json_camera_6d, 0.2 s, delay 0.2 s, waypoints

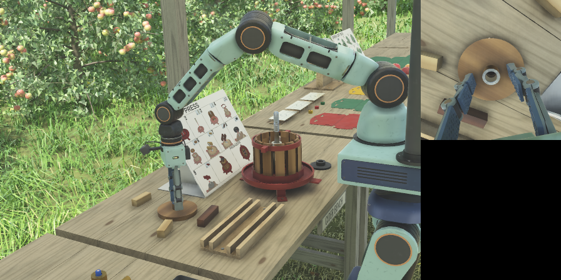R -105 182 1610, 5 95 31, -25 -29 92, 60. Base. Camera 1509, -6 -95 -31
{"arm": {"position": [-0.105, 0.182, 1.610], "rotation": [-0.966, 0.127, -0.225, -0.253, -0.287, 0.924], "gripper": 0.060}, "base": [0.000, 0.000, 0.000]}

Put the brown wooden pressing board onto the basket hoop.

{"arm": {"position": [-0.104, 0.188, 1.612], "rotation": [-0.969, 0.126, -0.213, -0.241, -0.284, 0.928], "gripper": 0.060}, "base": [0.000, 0.000, 0.000]}
